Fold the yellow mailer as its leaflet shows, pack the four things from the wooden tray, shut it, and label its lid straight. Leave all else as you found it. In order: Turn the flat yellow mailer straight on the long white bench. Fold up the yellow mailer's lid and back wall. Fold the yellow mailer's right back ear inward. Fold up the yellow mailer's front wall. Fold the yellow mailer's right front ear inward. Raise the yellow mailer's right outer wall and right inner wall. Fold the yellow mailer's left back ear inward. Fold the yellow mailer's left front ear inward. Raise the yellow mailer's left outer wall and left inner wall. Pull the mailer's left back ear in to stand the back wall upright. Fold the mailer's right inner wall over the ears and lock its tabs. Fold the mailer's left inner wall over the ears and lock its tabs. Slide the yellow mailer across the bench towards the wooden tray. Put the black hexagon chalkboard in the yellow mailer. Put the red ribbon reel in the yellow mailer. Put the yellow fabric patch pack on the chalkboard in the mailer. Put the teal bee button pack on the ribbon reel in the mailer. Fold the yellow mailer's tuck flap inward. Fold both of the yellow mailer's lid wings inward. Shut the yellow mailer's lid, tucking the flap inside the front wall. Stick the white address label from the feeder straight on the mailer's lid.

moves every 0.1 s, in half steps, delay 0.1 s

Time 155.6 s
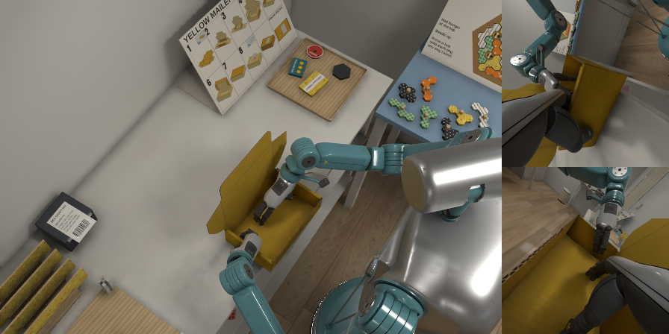C562 R520885427498600500425499434096t515488623i521606624m504606625e605855452 L494881397463586536437505422003t513459620i521441624m504441624e532855306

hold
hold
hold
Rm501491502
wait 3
L502518500505498509500t506475487m501508496
L508518501513498518500t506477489i499518492m501507497
Rm501491502 L510518500516500523500t505479490i499517493m501506497
L508520499516500523500t505480491i498515493
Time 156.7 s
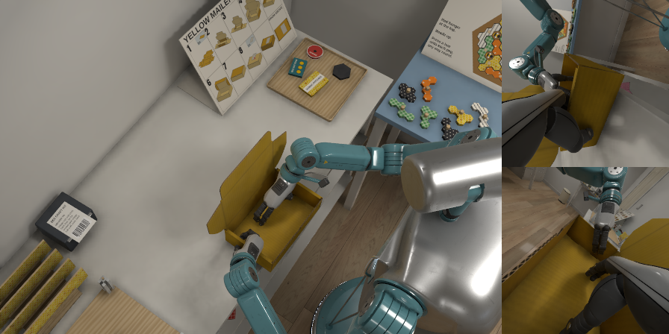C562 R520885427498600500425499434096t515488623i521606624m504606625e605855452 L494881397455579541438505422004t513460621i522442624m504441624e538857302

Rm501492502 L506526501513500518500t505481491i497514494m500505497
L506530501508500514500t506481492i498513495m500504498
L504534501503502507500t506481492i500513495m500504498
R508518503 L502542500501502504500
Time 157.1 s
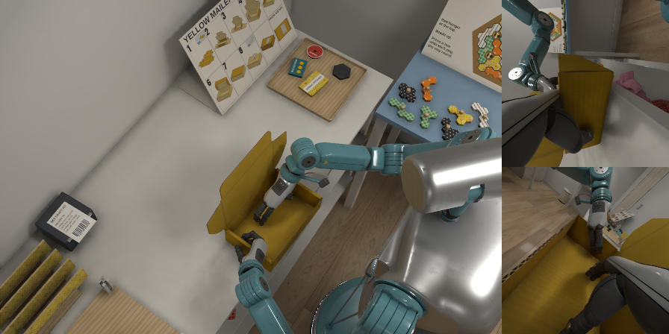C562 R520885427498600500425499434096t515488623i521606624m504606625e605855452 L495881397445569548438504422004t512461621i520443623m504441623e542858299

R507494505
R496502501500500500500 L498500502498500500500
hold
Rm499505500 Lt507477491i499516494m500508498
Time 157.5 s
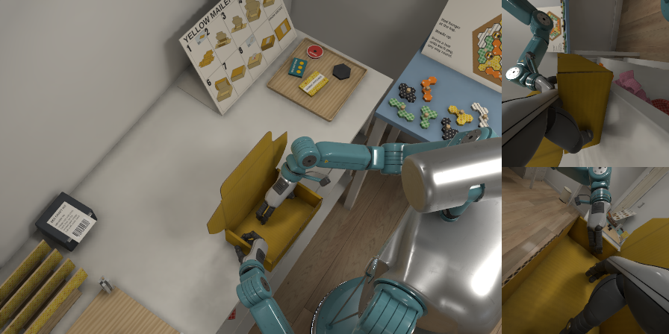C562 R520885427497600499425498434096t515488623i521606624m506597626e606855452 L495881397446570546438503422004t512461621i521443624m504441623e541858299

Rm498509499 L500504500
Rm498510499
R500502500t500505502i500489502m499494499 L500504500500502500500t504482493i498512495m500505498
R500492500t500511502i500483502m500490500 L502502500t503488496i498508497m500503499
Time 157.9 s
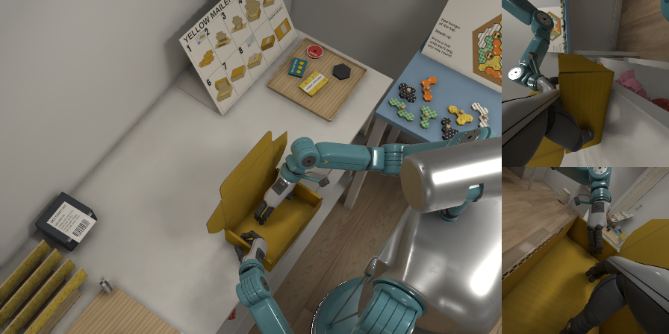C562 R520885427498600500425498434096t515488623i521606624m504604626e605855452 L495881397445569547438504422004t513461622i522443624m504442624e542858298

R502482500501500496500t500512501i500485501m500489500 L502500502498502498500t502494498i499504498m500501499
R502474500501500496500t500512501i500489500m500490500 L504498503498504498500t500499500i501500500m500501500
R502470500t500508500i500497500m500496500 L502498500t501500500i501500500m500499500
R504468501503500496500m500497500 Li501500500
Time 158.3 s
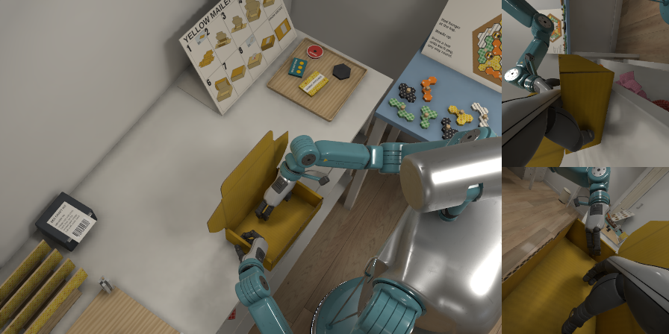C562 R520881427500600500425500434071t515502627i521587625m504590626e604853453 L495881398447570548436504423007t512463623i522442625m504441625e541857299

R506468501t500495498i500508500m500506500 Lt500500499
R506466501503502496500
R515460507508500503500t500495500i500507500m500506500 Lt500499499
R531452511516494515500t500497500
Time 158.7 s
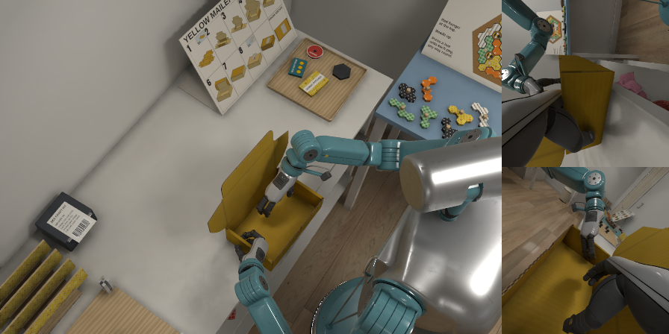C562 R522873428502600503424503435079t515500625i521594626m504594626e602852455 L495881398447570548436504423008t513464622i523441625m504440625e541857298

R542456515524488528500t500504500i500496500m500496500
R548468518532484538500t500504500i500496500 Lt500498500i500502499
R546480518534482540500t500509500i500492500m500491500 Lt502502501i498500500
R542486517528484537500m500495500 Lt503499501i498502500m500501500
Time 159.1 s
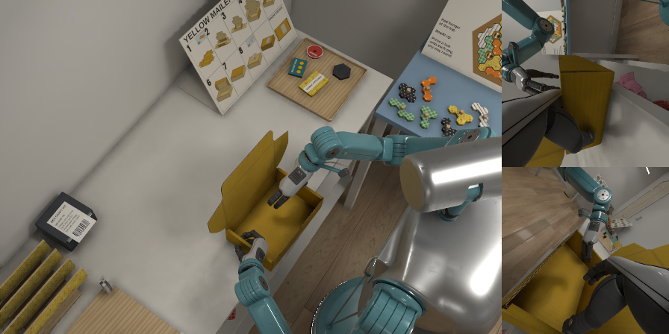C562 R529865432478595521430500428075t515502625i521592626m504591626e615854461 L495881397447570548436504423008t513464622i523441624m504441625e541857298

R538492517527486535500t500510500i500494500m500497499 Lt503496499i498503499
R535496518529486535500t500499500i500500499m500498500 Lt502496499
R529510521525488533500t500503500i500496500m500493500 Lt501498500m500502500
R517532529520490528500t500507500i500491500m500488500 Lt500500501i500502500m500501500
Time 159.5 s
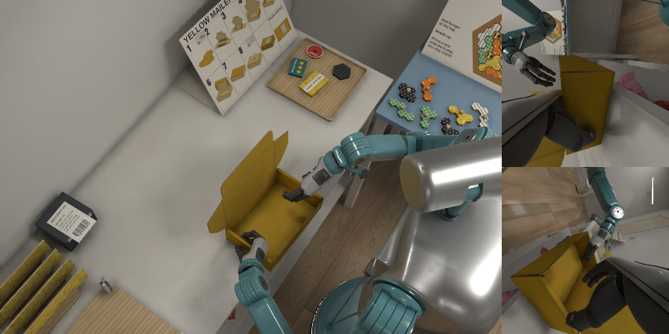C562 R536862436451580535439497421063t515509625i521587625m504586625e633856465 L495881397447570548436504423008t515464623i521442624m504441625e541857298

R499554532513492518500t500510500i500488500m500488500e561494510 Li500501500
R481574531507496507500t500510500i500488500m500489500e530496505
R471576526t500509500i500495500m500495500e507502497 Li500501500
R474562520t500503500i500495500m500497500e497504493 Lt500500499
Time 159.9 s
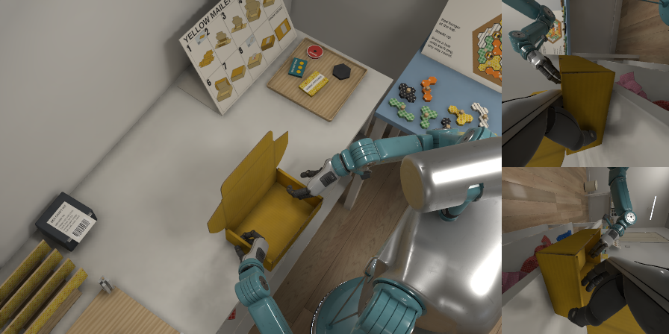C562 R535874443442571539442498418039t515519625i521573625m504572626e641856466 L495881397447570548436504423008t515465624i521442625m504441625e541857298

R484540513t500504500e497502495
Rt500504499i500495499m500497499e498500500 Lt500501500
Rt500502500i500499500m500499500
hold
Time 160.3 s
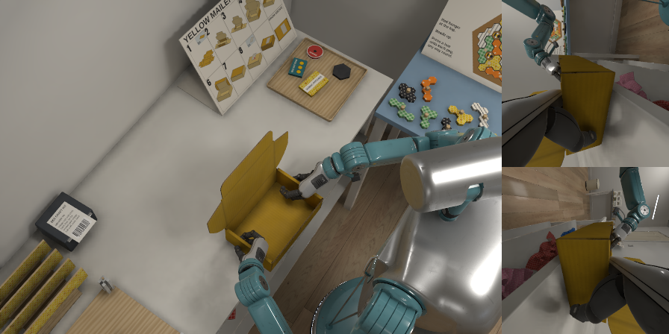C562 R532881445442571539442497418030t515524624i521569625m504569625e640856465 L495881398447570548436504423009t515466624i521442625m504442625e541857299

Rm500501500
R500502500
hold
L502500500
R500500500 L502500498
L502500498
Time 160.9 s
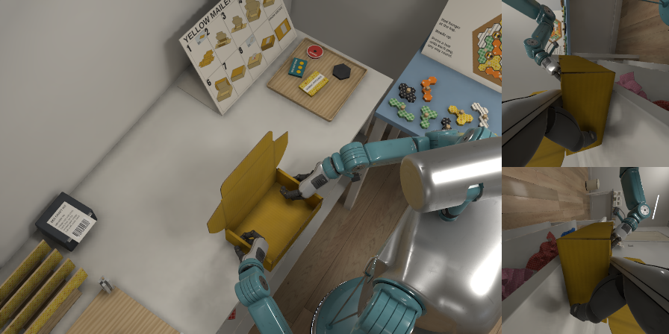C562 R532881445442571539442497418032t515523625i521570625m504570625e640856465 L495881398447570548436504423010t514466624i521442625m504442625e541857298

Lt501500500
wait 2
Rt500507499i500495500m500495500 L500500500500500498500t501496499i500502500m500501500
R502500498500500502500t500510499i500492500m500493500 L500502500498500498500t501491497i500505498m500503499
Rt500512500i500488500m500488500 Lt502482494i500511496m501506498
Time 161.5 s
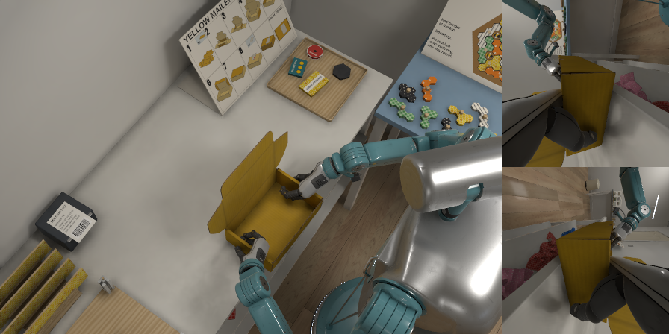C562 R532881445442571539442497418026t515527624i521567625m504567625e640856465 L496881397447570548436504423008t515466624i521443625m504442625e541857298

R502500498500500502500t500504499i500497499m500499499 L502504500t503475490i499516493m501508496
R502498500t501516495i500489496m500495498 L502502500t503476490m501508496
R500496502t500502500i500497500m500496500 L499500504
R491496519t501508498i500494499m500497500 L493498519500498498500t503478491m500507497
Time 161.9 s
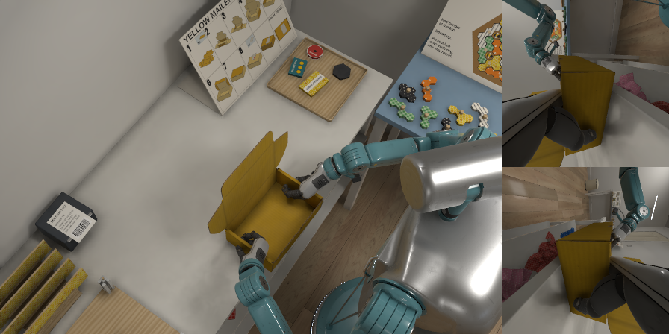C562 R532881445441571539442496418010t516536623i521559624m504562624e641856465 L496881397447570548436504423004t515463623i520444624m505444624e541857298

R480498537500498500500t502522490i499486494m500494497 L483498538t503479491i500514494
R468502555500496500500t504534482i499479490m500491495 L475500555500496500500t502481493i500513495m500506498
R462502567500496500500t503529485i499483491m500493496e473468542 L469500564t502482493i500512496
R459498572500496502500t504528487i500482492m501492497e468464543 L470500568500496500500t502483494i500510496m500505498
